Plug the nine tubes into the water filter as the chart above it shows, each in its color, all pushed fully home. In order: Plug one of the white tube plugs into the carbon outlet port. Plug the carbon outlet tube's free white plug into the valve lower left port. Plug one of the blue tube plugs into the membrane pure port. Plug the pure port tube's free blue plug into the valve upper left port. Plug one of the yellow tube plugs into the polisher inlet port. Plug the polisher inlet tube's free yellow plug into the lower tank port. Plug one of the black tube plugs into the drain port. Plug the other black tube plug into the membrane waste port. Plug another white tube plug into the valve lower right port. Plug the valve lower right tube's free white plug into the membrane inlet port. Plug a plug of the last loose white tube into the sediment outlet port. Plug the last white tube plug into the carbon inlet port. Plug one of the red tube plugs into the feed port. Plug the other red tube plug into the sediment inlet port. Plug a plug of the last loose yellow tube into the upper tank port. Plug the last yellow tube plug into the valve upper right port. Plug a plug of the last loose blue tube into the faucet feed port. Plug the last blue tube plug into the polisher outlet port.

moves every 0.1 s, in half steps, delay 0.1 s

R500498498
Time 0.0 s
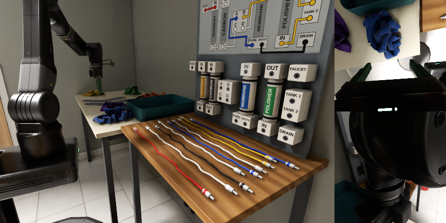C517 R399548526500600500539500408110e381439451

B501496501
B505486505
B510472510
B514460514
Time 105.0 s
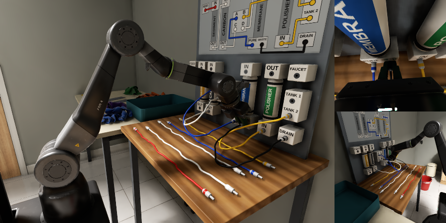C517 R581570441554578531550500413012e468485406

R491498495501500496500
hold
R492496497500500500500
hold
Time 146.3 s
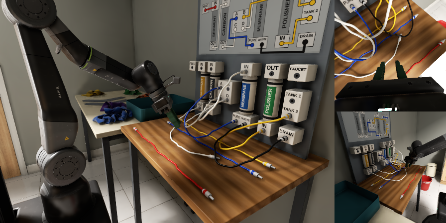C517 R511565420552585493488499401029e414468382

R559540419498520487500
R573536435498518487500
R590526465498514489500
R597518491498508489500
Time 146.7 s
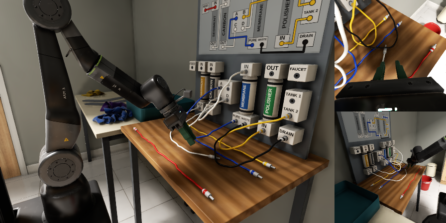C517 R525573404558580484474500403029e423469388

R582508509497504490500
R556502516
R529498513499500496500
hold
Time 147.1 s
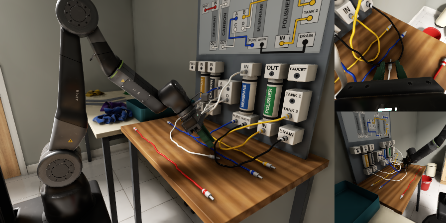C517 R541575406561577482471500404029e438471394

hold
hold
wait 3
R499500502
hold
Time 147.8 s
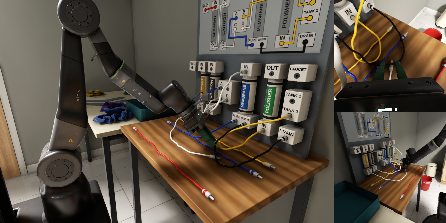C517 R541575406562576482471501404029e439472395

hold
hold
R487512506500498500500
R477528511
R474542512500498500500
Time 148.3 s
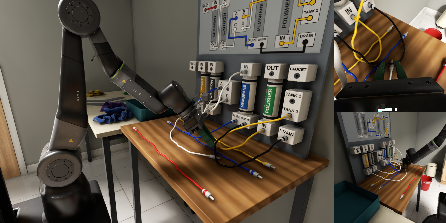C517 R540576407562577482472500404029e439472395

R478550509
R494544500
R512532491
R524516487
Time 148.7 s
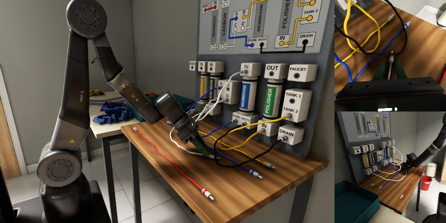C517 R536586409562576482472500404029e444473397

R526504486
R516500491
R505502498
hold
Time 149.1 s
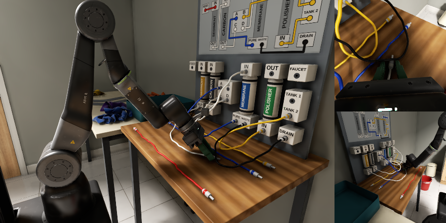C517 R541588406562577483472500404029e449475397

hold
R498500499500500500471
hold
hold
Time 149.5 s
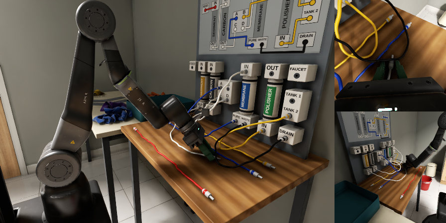C517 R541588406562577482473500404029e449475397

hold
hold
hold
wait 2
R488486504
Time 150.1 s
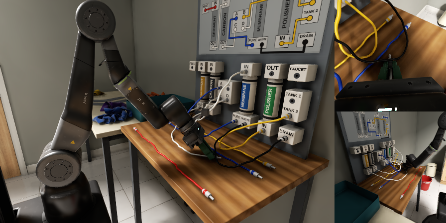C517 R541588406562577482472500404012e449475397

R471468509
R454446509500502500500
R444428507500506500500
R439420503500510500500
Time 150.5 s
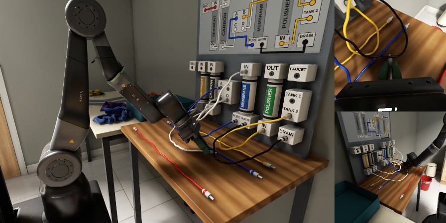C517 R536582408562577482472500404012e440472395

R440418501499512502500
R445416505499512502500
R450416516499508502500
R462424539500498506500
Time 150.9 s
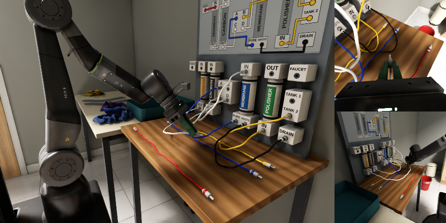C517 R523564409560577478465501406012e420469387

R474434565501486509500
R486446584503476510500
R495456594503470510500
R507458596503468510500
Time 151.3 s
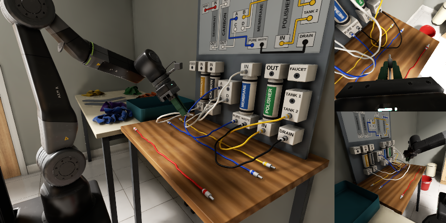C517 R516549421558580484473499404012e414468382

R514456595502466505500
R519452592502464501500
R523448589503466499500
R528446585503466499500
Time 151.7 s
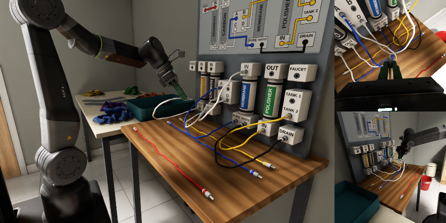C517 R519539443556583499499500400012e418468386

R532444582501466496500
R532442580502466494500
R535442579503466492500
R538442576503468492500
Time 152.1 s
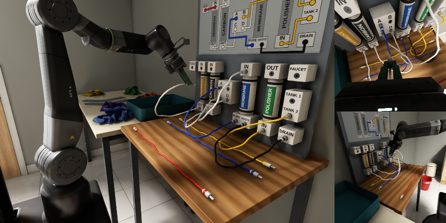C517 R525527462556581515525500403012e423469393

R539446574503470492500
R545458568503474492500
R553472560502480494500
R555488548
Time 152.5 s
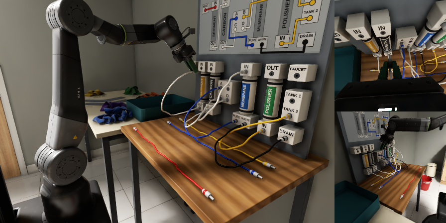C517 R534516478556578529546500411012e431471402

R552500534
R541502521
R529498515
R514496507
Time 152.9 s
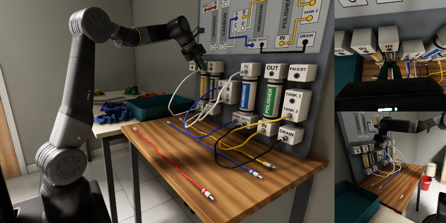C517 R546515487555578531550500413012e441476412

hold
hold
hold
hold
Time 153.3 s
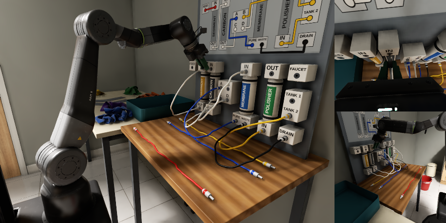C517 R548515488555577531550500413012e443477413

hold
R497498497
hold
hold
R499498497
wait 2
R504498501
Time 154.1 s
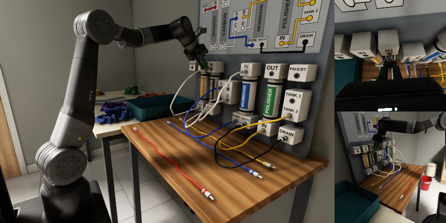C517 R547515488555577531550500413012e442476413

R509498503
R513500505
R514498507
hold
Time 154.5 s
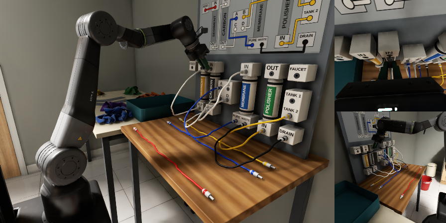C517 R549515489555577531550500413012e444477415

R508500503
hold
hold
R515502506503500497500
R524504511504500495500
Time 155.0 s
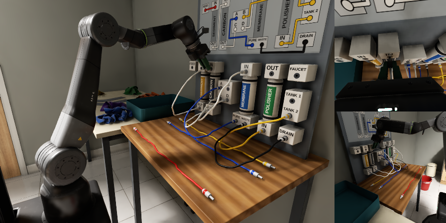C517 R550515489555578531550499413012e445478416

R532506516505500493500
R538506518505500493500
R536506518505500493500
R535506519
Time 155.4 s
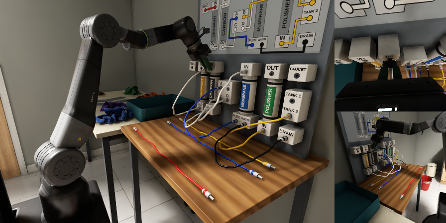C517 R551515490555577532550500413012e447479417

R523504513503500492500
R509502503501500496500
R503500499501500498500
R497498497500500500500
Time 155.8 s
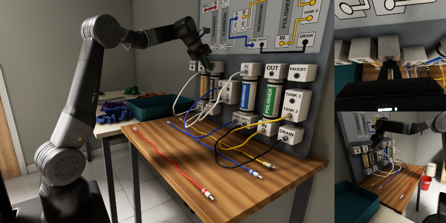C517 R552515490555577532550500413012e447479417

R495498496
hold
hold
R497498497 B500500500
hold
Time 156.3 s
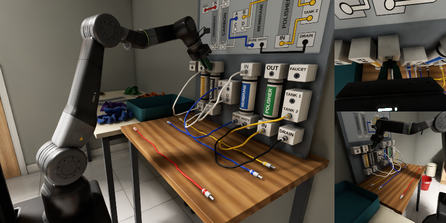C517 R552515490555577532550500413012e446478416

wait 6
R499498497500500500514
hold
hold
hold
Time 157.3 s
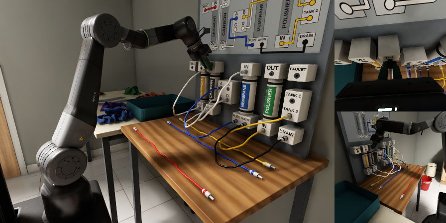C517 R552515490555577532550500413012e446479416

hold
hold
R495496496
R480486491
R461474484500496500500
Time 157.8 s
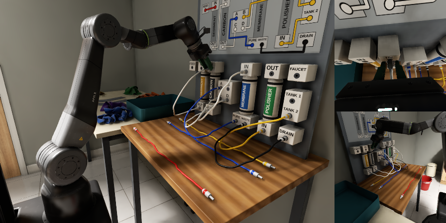C517 R552514490555577532550500413026e446478416

R442464489500484500500
R430464500499472502500
R429476508499466504500
R434490512499464502500
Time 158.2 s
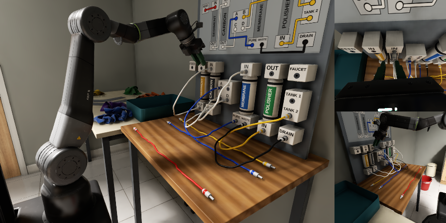C517 R540508489551578537560500420026e439474410

R435506508499464502500
R434518501499464502500
R431534496499464502500
R429546491500464500500
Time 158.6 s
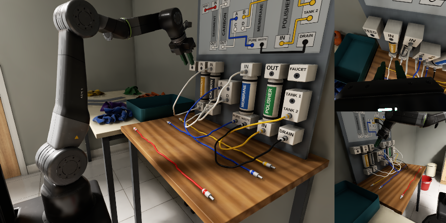C517 R526509490538579549579500439026e432472403

R426556486500464500500
R426562481500464500500
R427568480500464500500
R427570480499464502500
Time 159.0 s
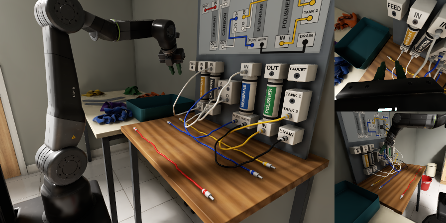C517 R510521488523578557593500463026e425469394

R428572480499466502500
R428574482500466500500
R427574484500464500500
R427572484502462501500
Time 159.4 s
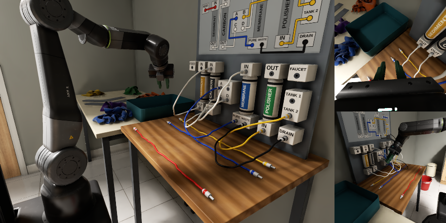C517 R494538484507578562599500489026e420469389

R427572484502464501500
R429574485500464500500
R429574485499464502500
R431572485501464503500
